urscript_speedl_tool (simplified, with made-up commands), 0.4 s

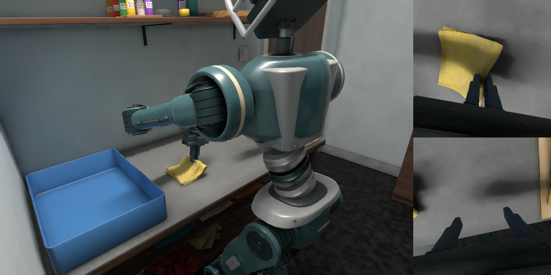R 158 408 1040, -4 100 6, 78 -1 62, 79. L -74 516 961, -13 99 -11, 77 17 61, 10. Base. Camera 570, -1 40 92, 100 4 0

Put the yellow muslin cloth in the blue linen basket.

right: speedl(in_tool([0.000, 0.000, 0.000, 0.00, 0.00, 0.00]), a=5)
right: rq_move(71)
left: speedl(in_tool([-0.001, -0.026, -0.033, -0.03, 0.02, 0.00]), a=5)
left: rq_move(243)
set_base([0.000, 0.000, 0.000])
